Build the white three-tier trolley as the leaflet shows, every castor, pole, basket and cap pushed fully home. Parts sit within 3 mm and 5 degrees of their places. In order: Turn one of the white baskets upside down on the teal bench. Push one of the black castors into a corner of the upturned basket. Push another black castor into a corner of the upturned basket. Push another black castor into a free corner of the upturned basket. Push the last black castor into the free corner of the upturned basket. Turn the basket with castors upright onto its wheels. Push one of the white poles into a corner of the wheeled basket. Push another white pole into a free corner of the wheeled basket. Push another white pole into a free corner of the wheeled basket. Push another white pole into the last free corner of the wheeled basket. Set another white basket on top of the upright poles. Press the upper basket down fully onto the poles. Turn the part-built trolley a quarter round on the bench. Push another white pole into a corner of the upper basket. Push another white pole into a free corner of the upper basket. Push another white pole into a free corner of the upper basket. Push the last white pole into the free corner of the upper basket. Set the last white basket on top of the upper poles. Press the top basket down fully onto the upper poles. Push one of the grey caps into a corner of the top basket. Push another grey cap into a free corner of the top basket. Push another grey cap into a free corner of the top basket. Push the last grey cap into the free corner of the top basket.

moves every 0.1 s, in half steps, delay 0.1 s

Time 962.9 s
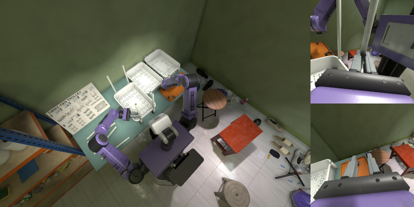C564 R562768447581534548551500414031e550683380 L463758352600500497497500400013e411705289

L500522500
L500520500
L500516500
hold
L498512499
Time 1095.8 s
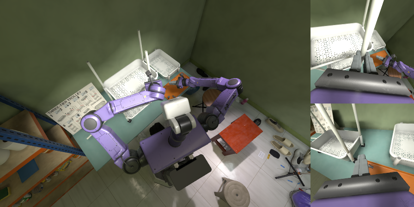C564 R525765433415545527530500595000e621689372 L490679383484557580598498521013e421655305

L584482603537538507500e529552562
L575492602535534505500e527556558
L557504596529526504500e523554551
L541514588522518501500
L522520569
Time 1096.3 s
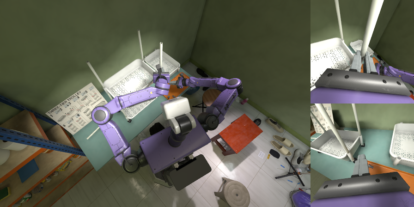C564 R525765433415545527531500595000e621690372 L505677402500538592600500500013e427664317

L511522550508504499500
L502516528
hold
hold
hold
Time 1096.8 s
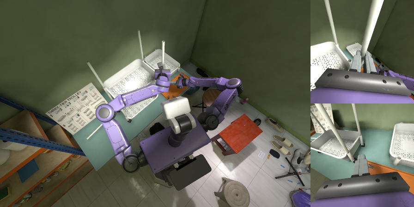C564 R525765433415545527530500595000e621689372 L507680409503534594600500497013e430669321

hold
L499500502
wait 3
L490500510
L479502522
L462502540e486518500
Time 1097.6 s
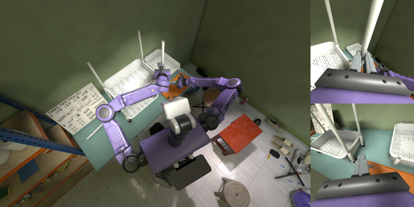C564 R525765433415545527530500595000e621689372 L506680410503534594600500497013e430669321

L451504551e483522500
L446506555e483524500
L453506550e487520501
L463508538
L477506525
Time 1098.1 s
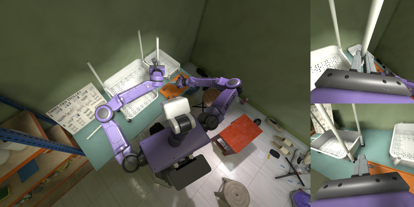C564 R525765433415545527530500595000e621690372 L498681419503534594600500497013e427672321

L487508515
L493510507
L496514502
L498520499
L500522500
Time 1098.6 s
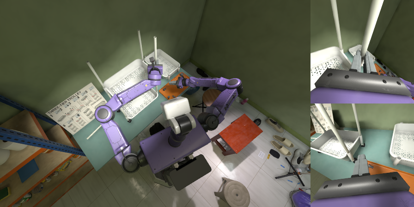C564 R525765433415545527530500595000e621690372 L496682422503534594600500497013e426674321

L500524500
L500520500
L501518498
hold
hold
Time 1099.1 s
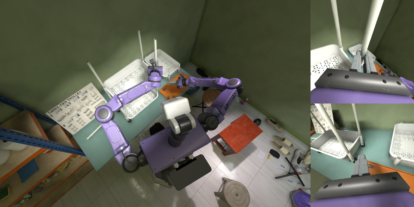C564 R525765433415545527530500595000e621690372 L496687422503534594600499497013e426675321

hold
hold
hold
L500506500e498510503
L500512500
L500522500
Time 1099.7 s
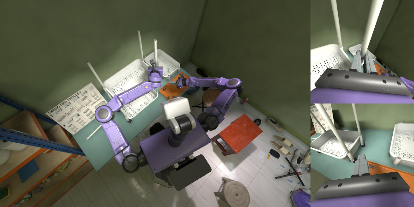C564 R525765433415545527530500595000e621690372 L496687422503534594600500497013e426675321

L499532502
L499540504
L498546506
L499548509
L498548510
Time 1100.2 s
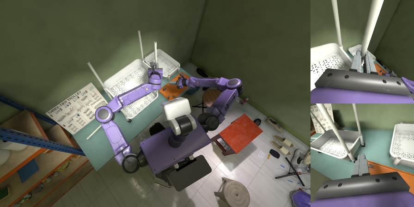C564 R525765432415545527530500595000e621689372 L496690421503531595600500497013e425677322

L498544510492500501500
hold
hold
hold
hold
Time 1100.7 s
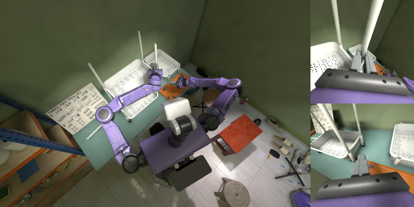C564 R525765432415545527530500595000e621689372 L496692422503531595600500497013e425678322

hold
L498518506e502504501
L499506504e502502501
L499494502
L500486500
L500484500
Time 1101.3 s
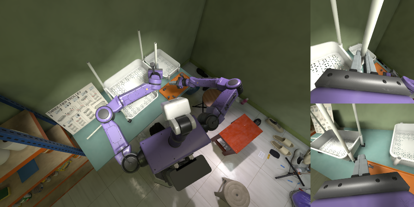C564 R525765433415545527530500595000e621690372 L496692422503533594600500497013e425678322

L500484497
L501486496
hold
hold
hold
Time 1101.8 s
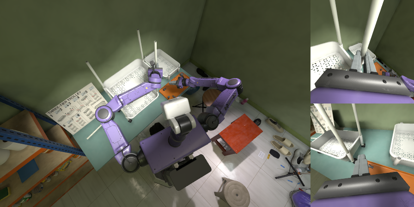C564 R525765433415545527530500595000e621689372 L496690422503534594600500497013e426677322

hold
hold
hold
L500502497
L498508499
L498512499
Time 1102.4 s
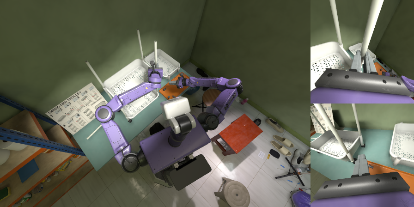C564 R525765433415545527530500595000e621689372 L496690422503534594600500497013e426677322

L500514500
hold
hold
L501506498
hold
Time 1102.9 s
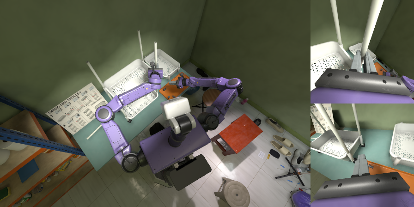C564 R525765433415545527530500595000e621689372 L496692422503534594600500497013e425677322

hold
hold
L497504500498500499518
hold
L499504502
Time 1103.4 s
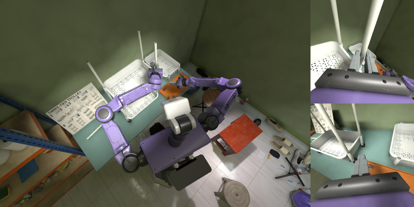C564 R525765433415545527530500595000e621689372 L496692422503534594600500497031e425678322

hold
L501500498
hold
hold
L498498496
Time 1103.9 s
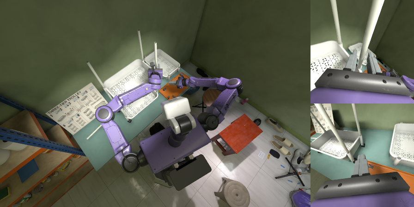C564 R525765433415545527530500595000e621689372 L496692422503534594600500497031e425678322

L498498489
L499492467e484498488
L498486444e477492481
L498482433e472492478
L497482434
L498488454
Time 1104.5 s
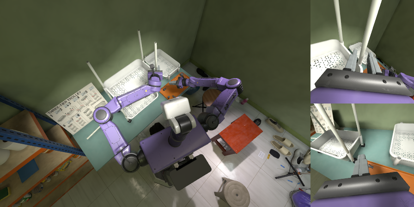C564 R525765433415545527530500595000e621689372 L496691416503534594600500497031e422677320

L500494473
L500498490
hold
hold
hold
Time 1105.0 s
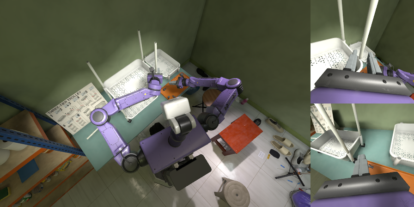C564 R525765433415545527530500595000e621689372 L495689410503534594600500497031e420675318

L493494493498498499505
L485488482495496497500
L468478465489492492500
L450472445482486487500e469474461
L427472426477480481500e453476445
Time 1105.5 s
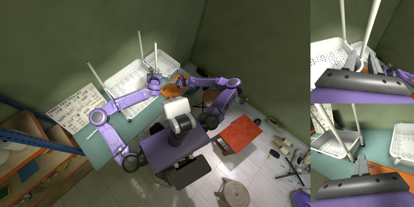C564 R525765433415545527530500595000e621689372 L494688408502536593600498498036e419674316

L411476411472476478500e444476431
L397484400470474474500e437480416
L387492396468470473500e435482405
L383502395468468470500e435490398
L380508396468468470500e438498393
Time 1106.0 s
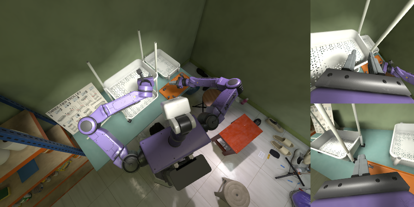C564 R525765433415545527530500595000e621689372 L478684392496551586598485514036e409670303

L379516397469466468500e441510390
L378520402470466469500e446518389
L377528404470464469500e452526388
L376534408473464469500e459534388
L377540414473464469500
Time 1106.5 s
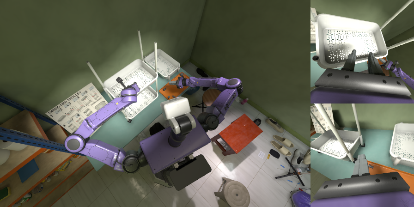C564 R525765433415545527530500595000e621689372 L455686374491567573588471538036e398672283

L378546416473462469500
L379552422474462467500
L379556425476462468500
L380562430476462468500
L381566433477460469500
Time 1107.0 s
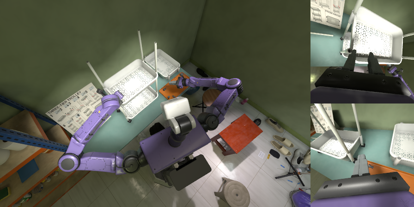C564 R525765433415545527530500595000e621689372 L433695358490580559569463562036e392680262

L383572437477460469500
L387576442479458471500
L388578448479458471500
L390582452481458472500
L392588456481458472500
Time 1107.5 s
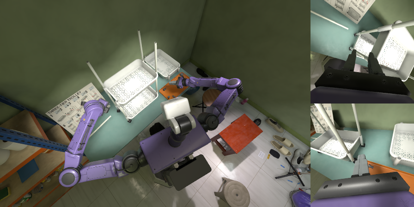C564 R525765433415545527530500595000e621689372 L411708347494589546543461581036e392688246

L396592461484458471500
L399596466484458471500
L403598468485456472500
L405602472484456474500
L408606477486456475500
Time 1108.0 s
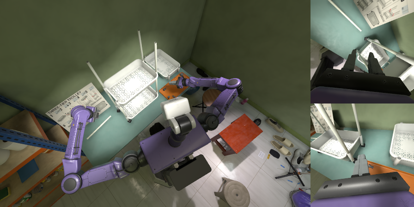C564 R525765433415545527530500595000e621689372 L392725340501594534512466593036e394694239

L412610482486456475500
L416612487487456474500
L423616492488454475500
L426620497488454475500
L433624502489454478500
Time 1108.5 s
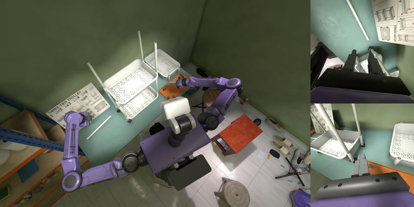C564 R525765433415545527530500595000e621689372 L375745336509596527479475595036e393696241

Re499500502 L438626505489454478500e488516552
L446630511491454479500e490520556
L455632515493452478500e489528564
L466634520493452478500e492532567
L477632525495452479500
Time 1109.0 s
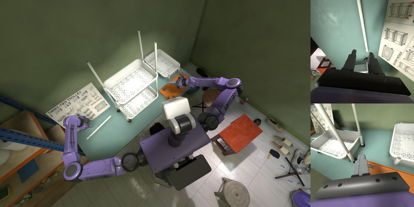C564 R525765433415545527530500595000e621689372 L365766337516596523452487587036e391698251

L488626528495456482500
L496612527496460485500
L503588524498470489500
L505562518499478492500
hold
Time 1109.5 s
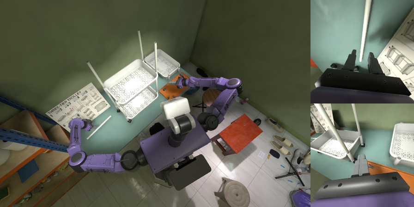C564 R525765433415545527531500595000e621689372 L361792341522594525427499568036e390705263

L504516508
hold
hold
hold
hold
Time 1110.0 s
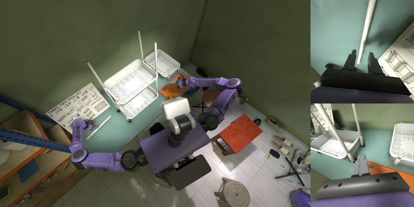C564 R525765433415545527530500595000e621689372 L361796343522594526423500564036e391706266

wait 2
L509502509
L518506520
L532518535
L539530545
L539548545
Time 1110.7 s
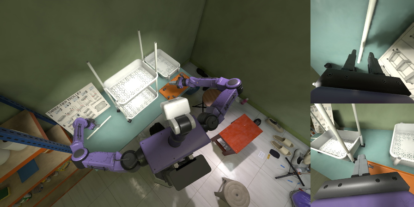C564 R525765433415545527530500595000e621689372 L363797345522594526423500564036e391707268

L534560539
L524562529
L516556519
L511546512
L509536509
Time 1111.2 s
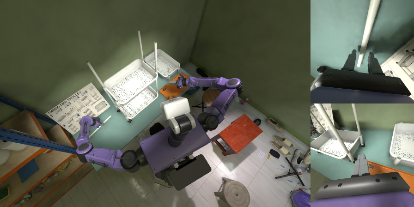C564 R525765433415545527530500595000e621689372 L369807352522594526423500564036e392711276

L505522506
Le504512505
hold
L500502500
hold
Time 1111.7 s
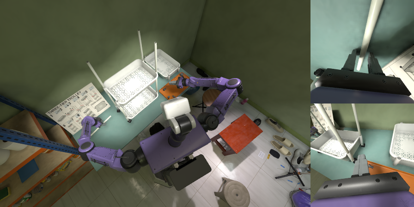C564 R525765433415545527530500595000e621689372 L370811353522594526423500564036e394714278

L500502500500500500464
hold
hold
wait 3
L500496500
L500486500
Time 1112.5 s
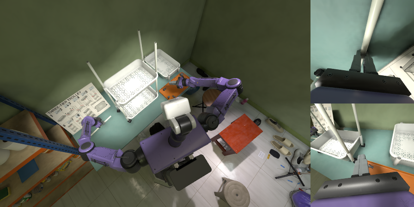C564 R525765433415545527530500595000e621689372 L370811353522594526423500564013e394714278

L500462500
L501436498498498499500
L502412497495494497500
L507398497490490493500
L511396495481482489500e491456481
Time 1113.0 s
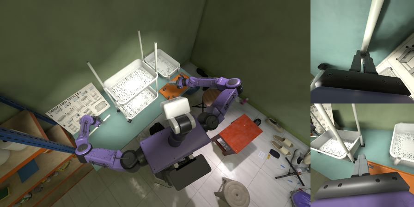C564 R525765433415545527530500595000e621689372 L370802353522594526422501563013e392710275

L518402495474474484500
L525408496469468481500
L528414495466464479500
L533416494465462477500
L536418494465462477500
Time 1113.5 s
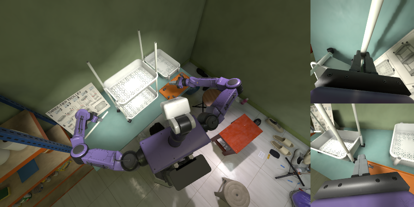C564 R525765433415545527530500595000e621689372 L374785352528595515414518547013e391702273

L540416496465462477500
L541418494465464477500
L541416494465464477500
L542418493465464477500
L543416494465462477500
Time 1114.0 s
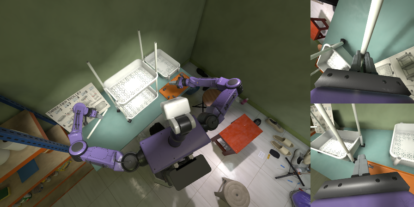C564 R525765433415545527530500595000e621689372 L380771352538592503409536522013e391695276

L543418494465462477500e504478512
L543416494466462476500e504476512
L542416493466462476500e504476508
L542416493466462476500e504472508
L542416493465462477500e505472503
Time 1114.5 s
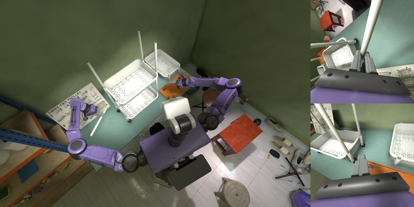C564 R525765433415545527530500595000e621689372 L389754350552585494415551487013e392690278

L542414493465462477500
L540414492465462477500
L540414492465462477500
L540414492466462479500
L537412492466464479500
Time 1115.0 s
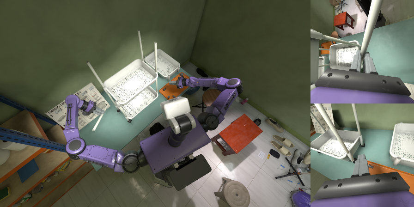C564 R525765433415545527530500595000e621689372 L396738349565575491430556455013e393684277

L537412492466464479500
L536412491466464476500
L536414491466462476500
L534414490465462477500e501480474
L533414491466462479500e500484468
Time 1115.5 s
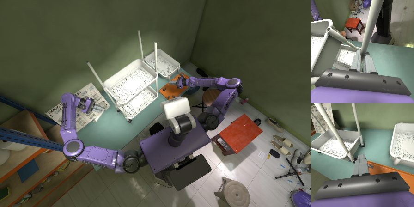C564 R525765433415545527530500595000e621689372 L403722347577563493452551429013e393679275

L531412490466464479500
L531412490466464479500
L531412490466462479500
L531412490465462477500
L530412489466462479500
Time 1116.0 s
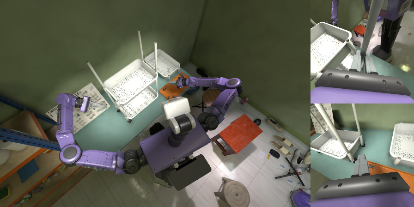C564 R525765433415545527530500595000e621689372 L409707346585553499475539411013e394675268

L527412490465464477500
L527412490466464479500
L529414491466464479500
L529418491468466480500
L529426494472468480500
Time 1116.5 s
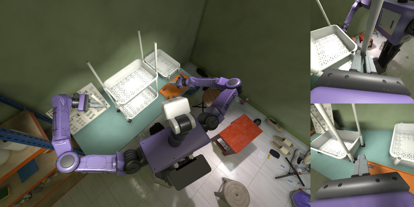C564 R525765433415545527530500595000e621689372 L415689344590541512505517402013e394673260

L530444496475474483500e500508466
L528460502480478486500
L525478506485484490500
L520490507
L514496505495494497500
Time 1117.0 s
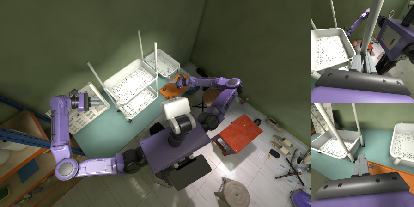C564 R525765433415545527530500595000e621689372 L420680344592535520521502402013e395673254

hold
hold
hold
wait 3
L508504510
L514506525
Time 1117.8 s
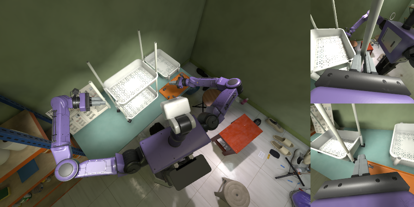C564 R525765433415545527530500595000e621689372 L421680344592534522523500403013e395674253

L528512544
L535516559
L538518564
L536516560
L527514546
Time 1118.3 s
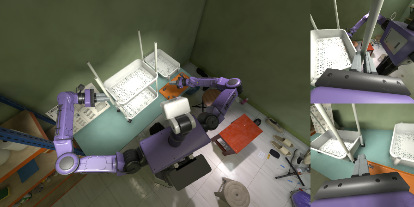C564 R525765433415545527530500595000e621689372 L426682353592534521522500403013e395670259

L520510531
L510510517
L506510509
L502514504
L502518501
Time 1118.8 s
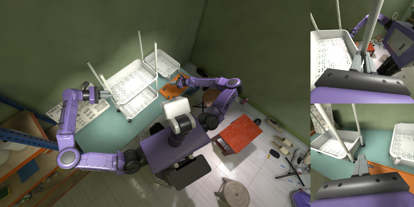C564 R525765433415545527530500595000e621689372 L429684358592534522523500403013e396668264

L500518500
L500516500
hold
hold
hold
